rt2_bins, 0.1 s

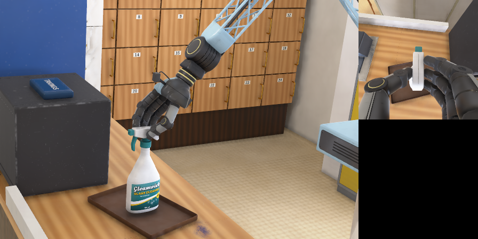R 466 628 272, -1 60 -80, 100 4 2, 18, tips 0 -22 175, 30 19 178, 0 19 178, -30 20 178. Camera -1023 1377 888, 82 -47 -33, -47 -88 8

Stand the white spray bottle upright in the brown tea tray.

0 128 128 127 128 128 128 249 128 128 128 128 128 128 128 128 128 128 128 128
